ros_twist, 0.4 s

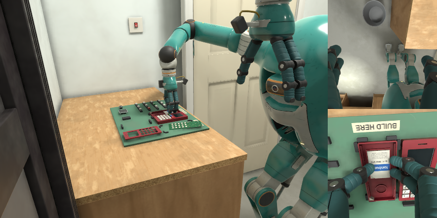R 444 -291 30, 0 3 -100, -3 100 3, 24, tips 0 -21 145, 12 20 146, -12 20 146. L 413 217 243, 0 0 -100, 0 -100 0, 126, tips 0 75 145, 12 -74 147, -12 -74 147. Base. Camera 735 570 354, -27 -90 -33, -95 31 -5

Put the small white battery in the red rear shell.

right_twist: {linear: {x: 0.000, y: 0.000, z: 0.030}, angular: {x: 0.00, y: 0.00, z: 0.00}}
right_gripper: {position: 0.031}
right_thumb: {thumb_x: 0.000, thumb_y: 0.000, thumb_z: 0.000}
right_index: {index_x: 0.000, index_y: 0.003, index_z: 0.001}
right_middle: {middle_x: 0.000, middle_y: 0.000, middle_z: 0.000}
left_twist: {linear: {x: 0.000, y: 0.000, z: 0.000}, angular: {x: 0.00, y: 0.00, z: 0.00}}
left_gripper: {position: 0.126}
left_thumb: {thumb_x: 0.000, thumb_y: 0.000, thumb_z: 0.000}
left_index: {index_x: 0.000, index_y: 0.000, index_z: 0.000}
left_middle: {middle_x: 0.000, middle_y: 0.000, middle_z: 0.000}
cmd_vel: {linear: {x: 0.000, y: 0.000}, angular: {z: 0.000}}
